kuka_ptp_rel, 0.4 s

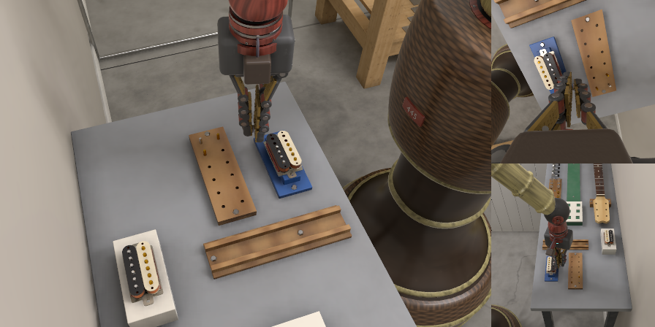R joints -2 11 33 99 -1 37 -67, 548 21 89, 0 -1 -100, 94 -35 1, 3. Torso joints 250. Camera 751 464 644, -24 -55 -80, -92 40 0

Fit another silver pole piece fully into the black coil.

PTP_REL {A1 -1.84, A2 -1.91, A3 1.62, A4 3.24, A5 0.02, A6 -2.88, A7 1.83}
GRIP(0.0)
